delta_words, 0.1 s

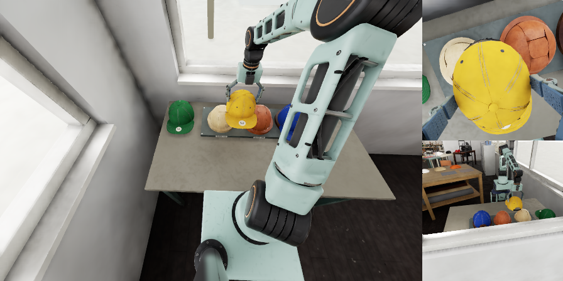R 161 503 559, 1 100 -1, 100 -1 -4, 133. Base. Camera 730, 0 85 53, 100 0 0

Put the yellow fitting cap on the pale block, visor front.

R left 54 down 5 away 22 tipaway 1 tipleft 1 close 23 B500500500
